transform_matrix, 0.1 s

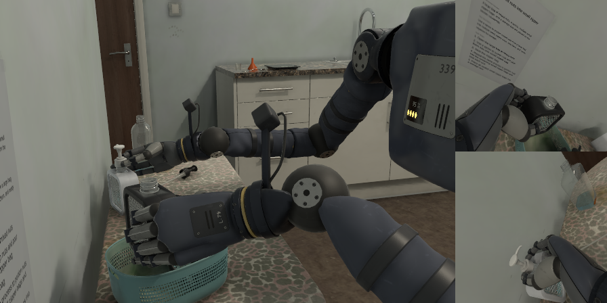R 614 -419 837, 90 40 -16, 37 -91 -20, 49, tips 15 24 125, 23 61 124, 4 114 124, -13 112 120, -28 103 103. L 548 38 886, 34 -83 -44, -94 -35 -6, 34, tips 15 -21 124, 21 -71 126, 4 -70 125, -13 -70 122, -28 -88 110. Camera 555 565 1126, -19 -94 -27, -98 20 -3
right matrix: 0.224 0.371 0.901 0.614 -0.127 -0.906 0.404 -0.419 0.966 -0.205 -0.156 0.837; gripper: 0.049; thumb: 0.015 0.024 0.125; index: 0.023 0.061 0.124; middle: 0.004 0.114 0.124; ring: -0.013 0.112 0.120; little: -0.028 0.103 0.103
left matrix: 0.106 -0.935 0.338 0.548 -0.431 -0.350 -0.832 0.038 0.896 -0.057 -0.440 0.886; gripper: 0.034; thumb: 0.015 -0.021 0.124; index: 0.021 -0.071 0.126; middle: 0.004 -0.070 0.125; ring: -0.013 -0.070 0.122; little: -0.028 -0.088 0.110

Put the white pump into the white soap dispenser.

right matrix: 0.224 0.371 0.901 0.614 -0.127 -0.906 0.405 -0.420 0.966 -0.205 -0.156 0.838; gripper: 0.033; thumb: 0.018 0.039 0.122; index: 0.021 0.049 0.119; middle: 0.004 0.115 0.124; little: -0.028 0.102 0.103
left matrix: 0.106 -0.935 0.339 0.548 -0.430 -0.350 -0.832 0.038 0.897 -0.058 -0.439 0.887; gripper: 0.019; thumb: 0.018 -0.056 0.112; index: 0.020 -0.051 0.120; middle: 0.004 -0.060 0.122; ring: -0.012 -0.064 0.120; little: -0.028 -0.089 0.110
